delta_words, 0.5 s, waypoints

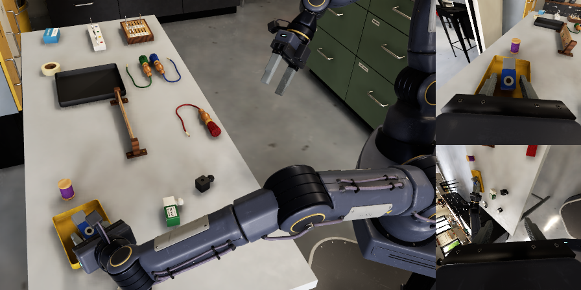R 144 552 866, -44 70 -57, 55 71 45, 70. L -274 734 555, -59 42 69, 76 -1 65, 50. Camera 764, 1 66 76, 100 -1 0

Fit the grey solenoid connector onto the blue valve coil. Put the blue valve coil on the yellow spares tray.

R right 0 L right 33 up 57 near 39
